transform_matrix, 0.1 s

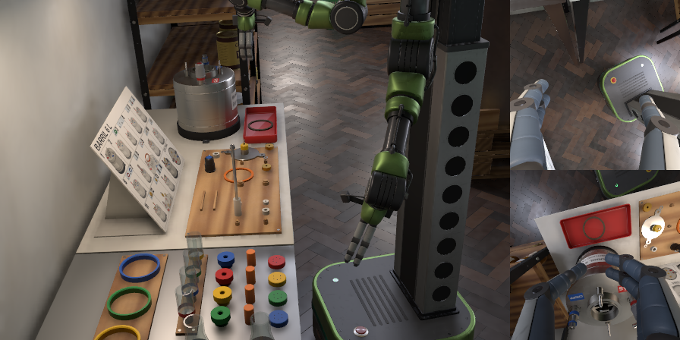R 363 -442 266, 2 1 -100, 32 95 2, 26, tips 0 -21 143, 12 22 145, -12 22 145. L 240 340 12, 21 -27 -94, -52 -84 12, 126, tips 0 75 145, 12 -74 147, -12 -74 147. Base. Camera 670 1498 868, -14 -87 -47, -98 19 -6
right matrix: -0.946 0.323 0.015 0.363 0.324 0.946 0.015 -0.442 -0.010 0.019 -1.000 0.266; gripper: 0.026; thumb: 0.000 -0.021 0.143; index: 0.012 0.022 0.145; middle: -0.012 0.022 0.145
left matrix: 0.824 -0.525 0.212 0.240 -0.467 -0.842 -0.269 0.340 0.320 0.122 -0.940 0.012; gripper: 0.126; thumb: 0.000 0.075 0.145; index: 0.012 -0.074 0.147; middle: -0.012 -0.074 0.147
base: 0.000 0.000 0.000

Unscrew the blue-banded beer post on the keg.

right matrix: -0.921 0.388 0.023 0.406 0.389 0.920 0.037 -0.479 -0.007 0.043 -0.999 0.309; gripper: 0.022; thumb: 0.000 -0.025 0.145; index: 0.012 0.024 0.146; middle: -0.012 0.024 0.146
left matrix: 0.824 -0.525 0.213 0.240 -0.467 -0.842 -0.269 0.339 0.320 0.122 -0.940 0.012
